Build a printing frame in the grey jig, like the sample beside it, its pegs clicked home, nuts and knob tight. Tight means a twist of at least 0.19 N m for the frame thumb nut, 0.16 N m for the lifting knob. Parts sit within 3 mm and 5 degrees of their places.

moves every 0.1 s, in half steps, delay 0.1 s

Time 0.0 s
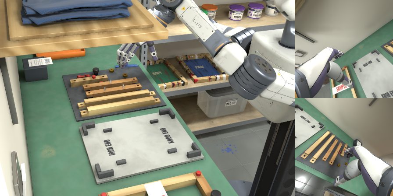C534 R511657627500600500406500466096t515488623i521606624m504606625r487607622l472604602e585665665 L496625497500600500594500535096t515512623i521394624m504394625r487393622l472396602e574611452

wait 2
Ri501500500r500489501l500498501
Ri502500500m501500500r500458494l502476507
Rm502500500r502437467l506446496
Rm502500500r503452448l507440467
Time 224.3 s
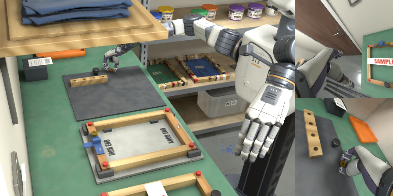C534 R462722652500600500409500542018t516531624i524565625m506564625r490540563l479539557e563658662 L564625404500600500559500581096t515512623i521394624m504394625r487393622l472396602e649620416

Rr500500497l500500498
Rt500511497l500500498
Rr500501497l500500498
Rm500494498l500501498
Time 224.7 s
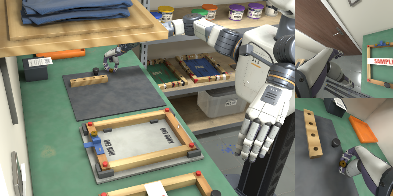C534 R462722652500600500409500542018t515531624i524565625m506564625r490540559l479540554e563658662 L564625404500600500559500581096t515512623i521394624m504394625r487393622l472396602e649620416

Rt500512497i499494499r500501498l500501498
R497502500r500501498
Rl500501499
Rr500501499
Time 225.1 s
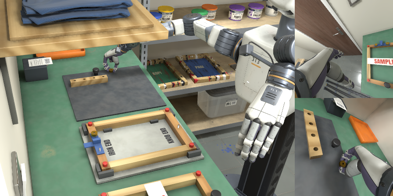C534 R461722652500600500409500542018t515531624i523564625m506563625r490542556l478541552e563658662 L564625404500600500559500581096t515512623i521394624m504394625r487393622l472396602e649620416

Rt501513496r500502499
hold
Rt501514496i499494498
R501482499m500493497
R501450496500498500500e508502503
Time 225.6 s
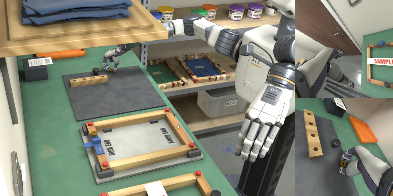C534 R461722652500600500409500542018t515531624i523564625m506563625r490543556l478542551e563658662 L564625404500600500559500581096t515512623i521394624m504394625r487393622l472396602e649620416

R500422475500492500500e508500503
R500410441500486500500e497494500
R500426407500478500500e486488497
R498458383500472500500e476492493
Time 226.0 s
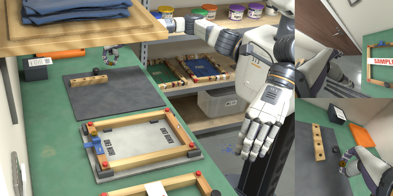C534 R462706645500600500407500536018t515531624i523564625m506563625r490543556l478542551e564658663 L564624404500600500559500581096t515512623i521394624m504394625r487393622l472396602e649620416

R501488371500468500500e466492489
R501498366500468500500e462488487
R502500364500466500500e450482482
R501500366500466500500e446482478
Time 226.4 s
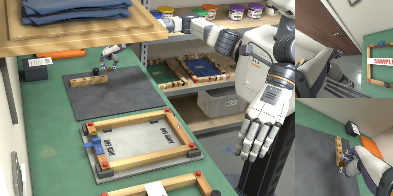C534 R462703618500600500401500514018t515531624i523564625m506563625r490543556l478542551e558655661 L564625404500600500559500581096t515512623i521394624m504394625r487393622l472396602e649620416

R499500367499468499500e440484472
R498498366499468499500
R501500363500466500500
R502500364500468500500
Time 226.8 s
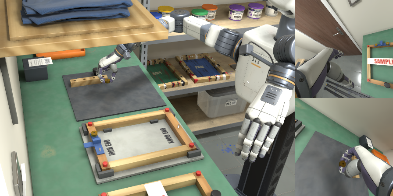C534 R462703591500600500400500491018t515531624i523564625m506563625r490543556l478542551e546651655 L564625404500600500559500581096t515512623i521394624m504394625r487393622l472396602e649620416

R502498364499468501500
R502500367497468500500
R501500368499466499500
R499498367500466500500
